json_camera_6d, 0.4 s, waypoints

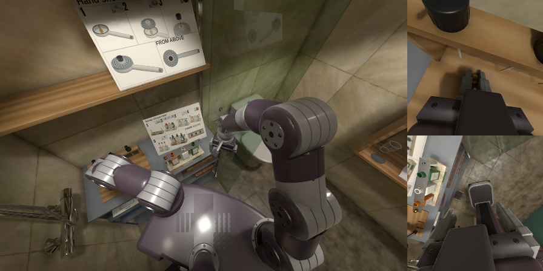R 90 85 681, 0 58 81, 94 28 -20, 94. L -635 247 962, -43 4 90, 76 -53 38, 18. Base. Camera 958, 0 -58 -81
{"right": {"position": [0.090, 0.085, 0.681], "rotation": [0.345, -0.764, 0.546, 0.939, 0.281, -0.200], "gripper": 0.094}, "left": {"position": [-0.635, 0.247, 0.962], "rotation": [-0.492, -0.848, -0.200, 0.758, -0.529, 0.380], "gripper": 0.018}, "base": [0.000, 0.000, 0.000]}

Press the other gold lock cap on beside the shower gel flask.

{"right": {"position": [0.090, 0.085, 0.681], "rotation": [0.345, -0.764, 0.546, 0.939, 0.281, -0.199], "gripper": 0.094}, "left": {"position": [-0.600, 0.232, 0.937], "rotation": [-0.476, -0.860, -0.182, 0.769, -0.508, 0.388], "gripper": 0.000}, "base": [0.000, 0.000, 0.000]}
